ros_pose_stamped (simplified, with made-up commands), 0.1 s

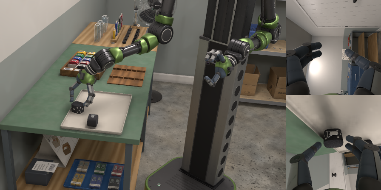R 601 -336 51, 49 14 -86, -27 96 0, 62, tips 0 -40 146, 12 40 147, -12 39 147. L 440 221 349, 99 -6 16, 17 11 -98, 55, tips 0 37 135, 12 -35 135, -12 -36 136. Base. Camera 1587 831 845, -70 -56 -44, -65 76 7
right_pose: {position: {x: 0.6005, y: -0.3357, z: 0.0511}, orientation: {x: -0.133, y: 0.956, z: 0.038, w: 0.259}}
right_gripper: {position: 0.0625}
right_thumb: {thumb_x: 0.0000, thumb_y: -0.0402, thumb_z: 0.1459}
right_index: {index_x: 0.0115, index_y: 0.0396, index_z: 0.1470}
right_middle: {middle_x: -0.0115, middle_y: 0.0391, middle_z: 0.1470}
left_pose: {position: {x: 0.4405, y: 0.2207, z: 0.3493}, orientation: {x: -0.416, y: 0.496, z: -0.523, w: 0.554}}
left_gripper: {position: 0.0555}
left_thumb: {thumb_x: 0.0000, thumb_y: 0.0369, thumb_z: 0.1348}
left_index: {index_x: 0.0115, index_y: -0.0354, index_z: 0.1355}
left_middle: {middle_x: -0.0115, middle_y: -0.0359, middle_z: 0.1356}
base: {forward: 0.0000, left: 0.0000, turn_left: 0.000}

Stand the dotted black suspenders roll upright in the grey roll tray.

right_pose: {position: {x: 0.6088, y: -0.3326, z: 0.0352}, orientation: {x: -0.133, y: 0.956, z: 0.038, w: 0.258}}
right_gripper: {position: 0.0629}
right_thumb: {thumb_x: 0.0000, thumb_y: -0.0405, thumb_z: 0.1459}
right_index: {index_x: 0.0115, index_y: 0.0399, index_z: 0.1470}
right_middle: {middle_x: -0.0115, middle_y: 0.0389, middle_z: 0.1469}
left_pose: {position: {x: 0.4408, y: 0.2209, z: 0.3492}, orientation: {x: -0.415, y: 0.497, z: -0.523, w: 0.554}}
left_gripper: {position: 0.0552}
left_thumb: {thumb_x: 0.0000, thumb_y: 0.0369, thumb_z: 0.1344}
left_index: {index_x: 0.0115, index_y: -0.0357, index_z: 0.1355}
left_middle: {middle_x: -0.0115, middle_y: -0.0363, middle_z: 0.1356}
